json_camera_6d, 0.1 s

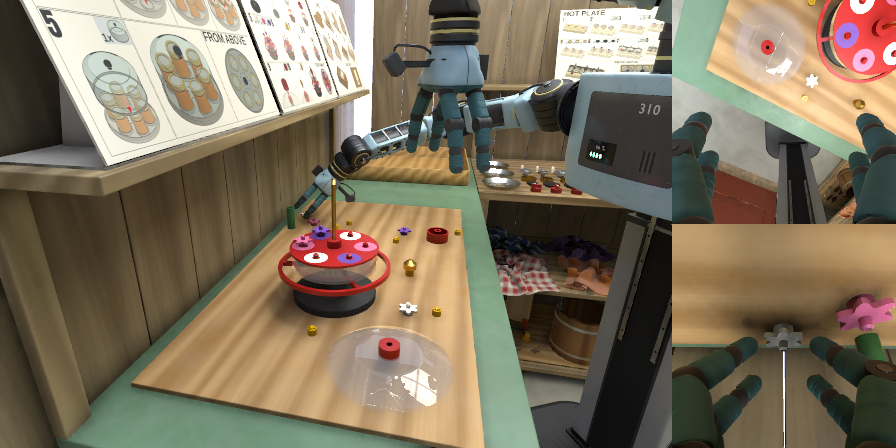R -89 -52 1195, -65 65 39, -19 35 -92, 40, tips 19 -28 131, 19 28 131, -19 28 131, -19 -28 131. L 148 -99 562, 1 93 36, -24 -35 91, 112, tips 19 66 131, 19 -66 131, -19 -66 131, -19 66 131. Base. Camera 427, -1 -93 -36
{"right": {"position": [-0.089, -0.052, 1.195], "rotation": [0.733, 0.672, 0.105, -0.192, 0.353, -0.916], "gripper": 0.040, "thumb": [0.019, -0.028, 0.131], "index": [0.019, 0.028, 0.131], "middle": [-0.019, 0.028, 0.131], "ring": [-0.019, -0.028, 0.131]}, "left": {"position": [0.148, -0.099, 0.562], "rotation": [-0.970, 0.097, -0.223, -0.243, -0.346, 0.906], "gripper": 0.112, "thumb": [0.019, 0.066, 0.131], "index": [0.019, -0.066, 0.131], "middle": [-0.019, -0.066, 0.131], "ring": [-0.019, 0.066, 0.131]}, "base": [0.000, 0.000, 0.000]}

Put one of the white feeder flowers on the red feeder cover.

{"right": {"position": [-0.096, -0.045, 1.200], "rotation": [0.732, 0.674, 0.106, -0.193, 0.353, -0.915], "gripper": 0.041, "thumb": [0.019, -0.028, 0.131], "index": [0.019, 0.029, 0.131], "middle": [-0.019, 0.028, 0.131], "ring": [-0.019, -0.028, 0.131]}, "left": {"position": [0.148, -0.099, 0.562], "rotation": [-0.970, 0.097, -0.223, -0.243, -0.347, 0.906], "gripper": 0.112, "thumb": [0.019, 0.066, 0.131], "index": [0.019, -0.066, 0.131], "middle": [-0.019, -0.066, 0.131], "ring": [-0.019, 0.066, 0.131]}, "base": [0.000, 0.000, 0.000]}
